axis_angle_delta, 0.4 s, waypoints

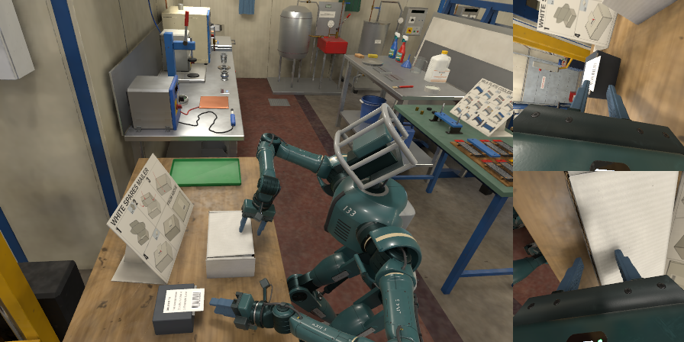R 429 -42 907, 26 0 -97, 97 -2 26, 58. L 552 241 881, 87 -42 -27, -30 0 -95, 32. Base. Camera 533 803 1721, -11 -83 -55, -99 11 5

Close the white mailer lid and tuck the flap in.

right position: 0.0 0.0 -1.3; rotation: -0.03 0.99 -0.10 0.4; gripper: 5.8
left position: 0.0 0.0 0.0
base: 0.0 0.0 0.0
